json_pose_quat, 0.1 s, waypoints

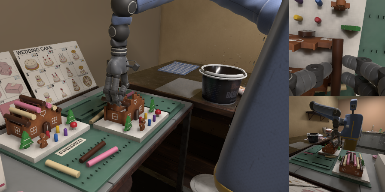R 654 -40 136, 0 3 -100, -21 98 3, 14, tips 0 -19 177, 15 17 178, -15 18 178. Camera 13 620 503, 57 -74 -36, -78 -62 4
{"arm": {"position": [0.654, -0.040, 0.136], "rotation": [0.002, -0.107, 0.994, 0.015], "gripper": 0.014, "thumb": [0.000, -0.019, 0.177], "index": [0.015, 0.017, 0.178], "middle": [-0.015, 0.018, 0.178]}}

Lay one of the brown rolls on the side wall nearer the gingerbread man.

{"arm": {"position": [0.655, -0.041, 0.127], "rotation": [0.001, -0.090, 0.996, 0.010], "gripper": 0.000, "thumb": [0.000, -0.016, 0.175], "index": [0.015, 0.015, 0.177], "middle": [-0.015, 0.016, 0.177]}}
